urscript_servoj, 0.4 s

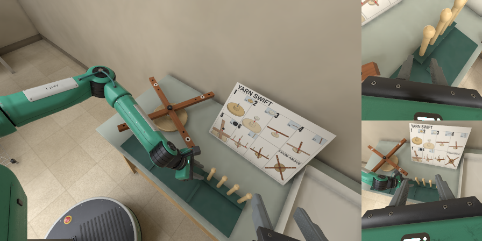R joints 70 36 -20 103 -104 99 3, 638 -229 492, 54 54 -64, 71 -70 0, 56. L joints 78 23 -98 97 -141 52 61, 670 -36 103, 59 -36 -72, -53 -85 -1, 36. Torso joints 606. Base. Camera 477 -186 779, 29 50 -82, 89 -46 4
servoj([1.2242, 0.6332, -0.3495, 1.8059, -1.8149, 1.7228, 0.0544]) # right
rq_move(126) # right
servoj([1.3680, 0.4012, -1.7019, 1.7005, -2.4551, 0.9104, 1.0615]) # left
rq_move(172) # left
set_torso([0.606])
set_base([0.000, 0.000, 0.0000])

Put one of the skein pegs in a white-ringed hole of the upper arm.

servoj([1.2212, 0.6340, -0.3485, 1.8083, -1.8147, 1.7214, 0.0543]) # right
servoj([1.3571, 0.3664, -1.7040, 1.6470, -2.4635, 0.8978, 1.0750]) # left
set_torso([0.607])
set_base([0.000, 0.000, 0.0002])
